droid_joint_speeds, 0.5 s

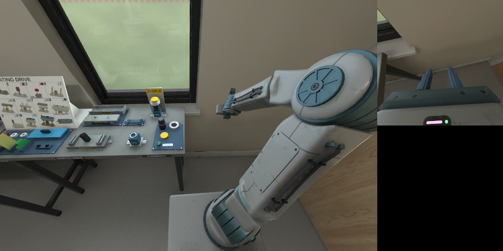R joints 61 15 55 128 -83 12 -102, 559 -102 884, 64 -13 -76, -19 -98 1, 40. Torso joints 366. Base. Camera 3 145 1378, 69 -5 -73, -7 -100 0

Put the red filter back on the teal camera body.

[-0.02, 0.00, -0.02, 0.00, -0.03, 0.00, 0.03, 0.64, -0.088, 0.000, 0.000, 0.000]
